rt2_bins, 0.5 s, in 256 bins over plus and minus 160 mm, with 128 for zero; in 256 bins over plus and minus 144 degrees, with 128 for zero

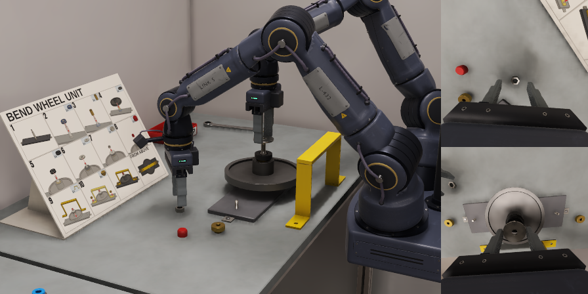R 400 83 1008, 0 0 -100, 0 -100 0, 50. L 523 285 901, 0 0 -100, 64 -77 0, 55. Base. Camera -227 1544 1527, 43 -84 -33, -89 -45 -1

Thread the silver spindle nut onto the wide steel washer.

0 128 127 116 128 128 128 160 129 127 119 128 128 116 128 128 128 128
